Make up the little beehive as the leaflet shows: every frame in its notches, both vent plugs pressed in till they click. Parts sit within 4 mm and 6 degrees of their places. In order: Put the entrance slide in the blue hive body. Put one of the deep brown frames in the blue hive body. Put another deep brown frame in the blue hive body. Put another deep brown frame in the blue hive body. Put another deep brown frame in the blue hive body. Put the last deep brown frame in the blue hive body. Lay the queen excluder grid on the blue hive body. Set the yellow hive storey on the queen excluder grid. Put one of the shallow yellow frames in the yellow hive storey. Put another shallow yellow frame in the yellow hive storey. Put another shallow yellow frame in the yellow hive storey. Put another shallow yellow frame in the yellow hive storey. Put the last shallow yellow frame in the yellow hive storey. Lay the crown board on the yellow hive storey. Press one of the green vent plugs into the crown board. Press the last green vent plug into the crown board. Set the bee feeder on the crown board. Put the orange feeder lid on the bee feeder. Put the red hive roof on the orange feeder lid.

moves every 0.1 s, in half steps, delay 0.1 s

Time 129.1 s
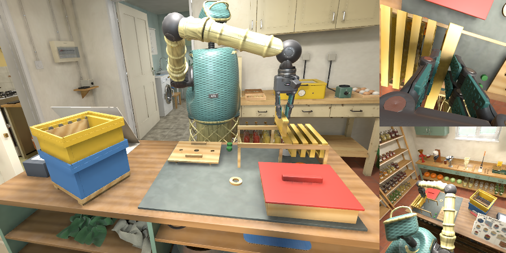C519 R589562455500600499403500525019e484472505

R402454491501524498500e416468522
R393464491502526501500e415470526
R393474491502528501500e418474527
R395478492502528501500e420478528
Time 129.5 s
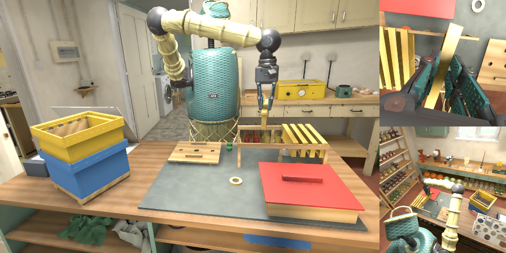C519 R567553453501600500410501543019e465465511

R393480491502526501500e421480531
R392480490502526501500e423484532
R392480490500528500500e424484534
R392478490499528502500e426486538
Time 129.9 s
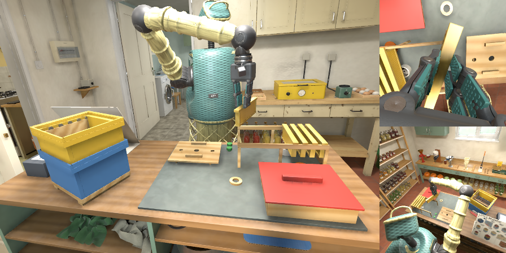C519 R544549451501600500420501561019e448461518

R394480489501526503500
R394480489502526501500
R394480489502528501500
R393480491500528500500e435496538
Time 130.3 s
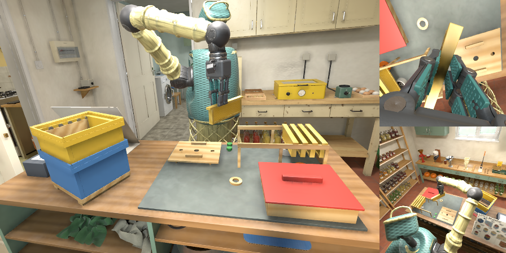C519 R521545448501600500434501575019e433459527

R392480490499528502500e435500538
R392480488501526503500
R392480488502526501500
R394478489500528500500
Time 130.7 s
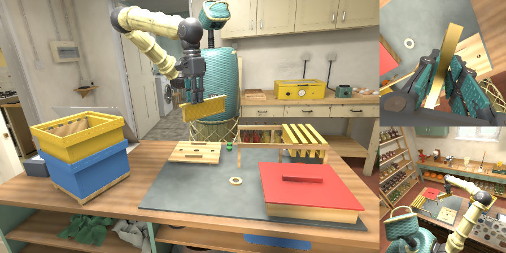C519 R498541446501600500451500587019e420459535

R396478490499526502500e451504538
R394480489501526503500e452508535
R392482488502528501500e455506534
R392480488500528500500e459504536
